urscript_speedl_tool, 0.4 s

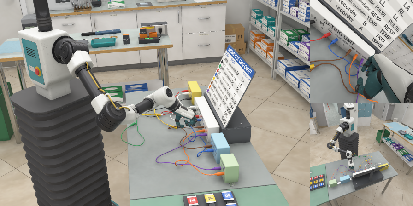R 101 890 1516, 0 100 0, 99 0 13, 9, tips 17 30 106, 18 64 107, 6 43 74, -10 41 66, -21 39 59. Base. Camera 969, -3 44 90, 100 6 0

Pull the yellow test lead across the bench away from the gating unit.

speedl(in_tool([-0.001, -0.007, -0.004, -0.01, 0.00, 0.00]), a=5)
rq_move(230)
set_thumb([0.000, 0.000, 0.000])
set_index([0.000, 0.000, 0.000])
set_middle([0.000, 0.000, 0.000])
set_ring([0.000, 0.000, 0.000])
set_little([0.000, 0.000, 0.000])
set_base([-0.066, 0.089, 0.360])
